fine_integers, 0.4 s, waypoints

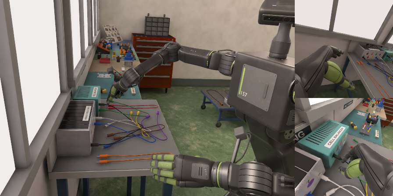R 546 -517 112, 45 -8 -89, -18 -98 0, 4, tips 15 33 124, 15 61 126, 7 44 70, -10 40 64, -22 39 56. L 526 161 191, -2 -85 -53, -96 17 -23, 96, tips 15 12 123, 21 -106 124, 4 -106 125, -13 -107 122, -28 -104 102. Base. Camera 834 652 602, -37 -85 -36, -92 38 6
54629,-51659,11201,30028,-2729,7299,377,1494,3336,12415,1545,6067,12552,662,4359,7032,-985,4028,6427,-2187,3925,5644,52562,16134,19128,13805,-18749,10218,9600,1504,1199,12309,2111,-10567,12423,400,-10620,12530,-1256,-10691,12154,-2816,-10436,10223,0,0,0

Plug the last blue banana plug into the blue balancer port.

55999,-41958,11508,30555,54,7326,643,1487,3132,12458,1493,6227,12585,651,4352,7364,-986,4028,6627,-2070,3933,5986,52652,16162,19064,13807,-18737,10211,9600,1503,1195,12310,2112,-10563,12425,400,-10616,12531,-1257,-10692,12153,-2816,-10434,10224,-19,6,-4
